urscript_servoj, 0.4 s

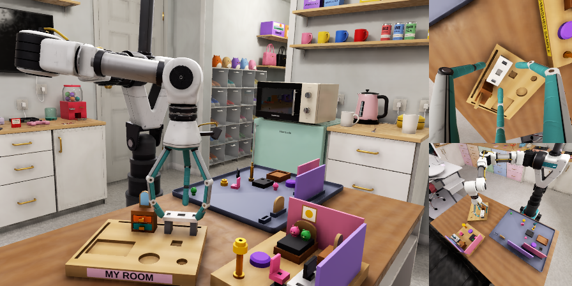R joints 104 57 -103 97 93 -83 93, 625 -366 83, 0 0 -100, 60 -80 0, 80, tips 0 -47 199, 40 24 199, -40 23 199. Torso joints 268. Base. Camera 1124 -841 374, -64 74 -20, 75 66 3
servoj([1.8138, 1.0008, -1.7999, 1.6965, 1.6262, -1.4454, 1.6153])
rq_move(138)
set_thumb([0.000, -0.047, 0.199])
set_index([0.040, 0.024, 0.199])
set_middle([-0.040, 0.023, 0.199])
set_torso([0.268])
set_base([0.000, 0.000, 0.0000])

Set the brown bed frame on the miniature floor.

servoj([1.8472, 0.9098, -1.8090, 1.8320, 1.6370, -1.4422, 1.7705])
set_middle([-0.040, 0.024, 0.199])
set_torso([0.267])
set_base([0.000, 0.000, 0.0001])
